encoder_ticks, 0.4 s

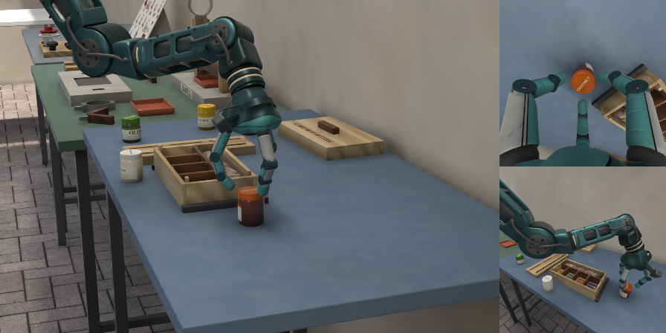R joints 55 29 75 -23 -72 -144, 341 -448 74, 0 1 -100, 0 100 1, 56, tips 0 -37 152, 31 18 153, -31 18 152. Torso joints 720. Base. Camera -299 -1626 491, 46 84 -28, 88 -48 -2
2678,2382,2901,1789,1234,407,56,0,-37,152,31,18,153,-31,18,152,720,0,0,2048

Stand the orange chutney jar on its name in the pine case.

2679,2379,2862,1784,1274,424,56,0,-36,152,32,18,153,-31,19,152,720,0,0,2048
